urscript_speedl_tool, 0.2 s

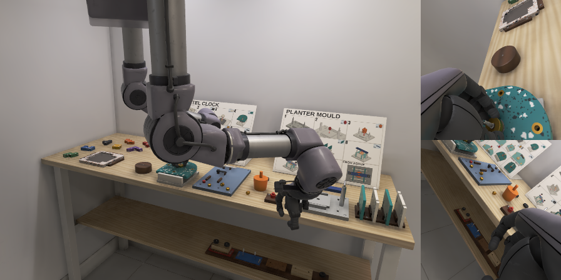R 211 426 693, -2 100 2, -6 -2 100, 20, tips 15 22 108, 23 71 110, 5 43 74, -11 40 66, -27 38 59. L -114 453 1169, 0 100 0, 99 0 15, 16, tips 15 -32 124, 22 -63 125, 5 -64 125, -11 -41 59, -27 -38 54. Base. Camera 511, 1 28 96, 100 -2 0

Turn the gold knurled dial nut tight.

speedl(in_tool([0.000, 0.000, 0.000, 0.00, 0.00, 0.00]), a=5) # right
rq_move(201) # right
set_thumb([0.000, 0.000, 0.000]) # right
set_index([0.000, 0.000, 0.000]) # right
set_middle([0.000, 0.000, 0.000]) # right
set_ring([0.000, 0.000, 0.000]) # right
set_little([0.000, 0.000, 0.000]) # right
speedl(in_tool([0.000, 0.000, 0.000, -0.02, 0.00, 1.27]), a=5) # left
rq_move(251) # left
set_thumb([0.001, -0.005, -0.001]) # left
set_index([0.000, 0.000, 0.000]) # left
set_middle([0.000, 0.000, 0.000]) # left
set_ring([0.000, -0.003, -0.005]) # left
set_little([0.000, -0.003, -0.005]) # left
set_base([0.000, 0.000, 0.00])
